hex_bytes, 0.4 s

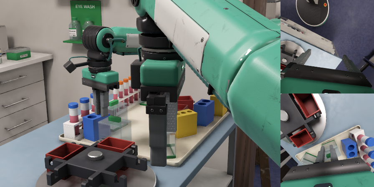R -119 362 1060, -1 100 0, -70 -1 71, 18. L 32 221 519, 0 100 0, -20 0 -98, 110. Base. Camera 1354, -1 28 96, 100 2 0

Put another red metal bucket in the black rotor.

33B8828057F57E8A35D037FF7FB7FF800800800000800800800
